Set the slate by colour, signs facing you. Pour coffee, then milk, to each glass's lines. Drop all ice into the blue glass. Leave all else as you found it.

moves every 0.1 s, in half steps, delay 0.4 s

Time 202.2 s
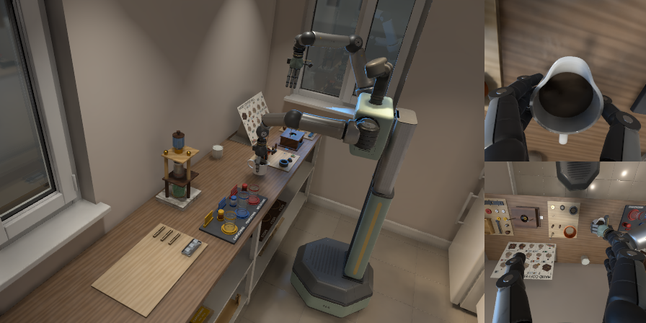C531 R591663756501600500466500406126t500425645i523574647m500574647r477574647e667600752 L551783706504600499468500405080t500551645i523458646m500453647r477460647e580676647

L469456418504502509500e489462420
L467456414504502509500e494466416
L469460413504502509500e498474416
L467460414504502509500e504472419
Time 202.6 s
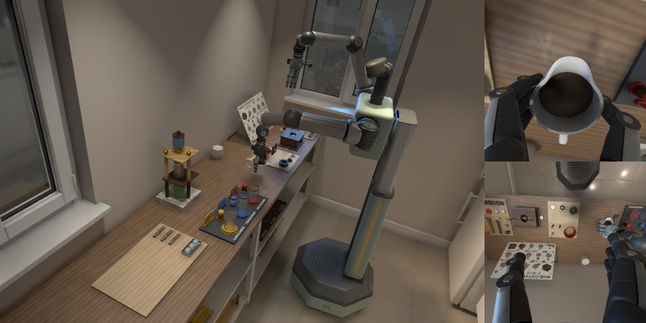C531 R591663755501600500466500406126t500425645i523574647m500574647r477574647e667600752 L547776696500600500466500406080t500551645i523458646m500453647r477460647e577670636

L466462412503502512500e508476419
L466464412503502512500e512480419
L466470412504502509500e516486422
L468480416504502509500e517490430
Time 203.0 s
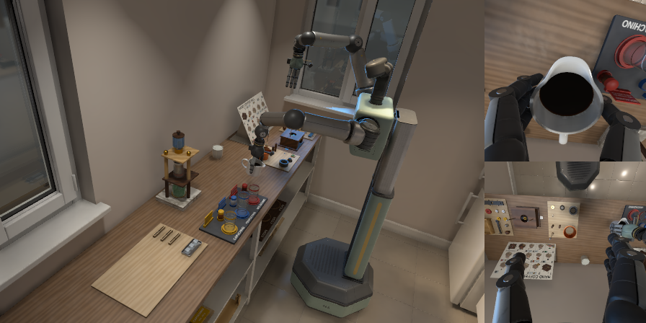C531 R591663755501600500466500406126t500425645i523574647m500574647r477574647e667599753 L539767676492600504465500406080t500551645i523458646m500453647r477460647e576661611

L471490423504502509500e516510433
L477500438503500507500e512524445
L484508450500500506500
L490506470500500506500
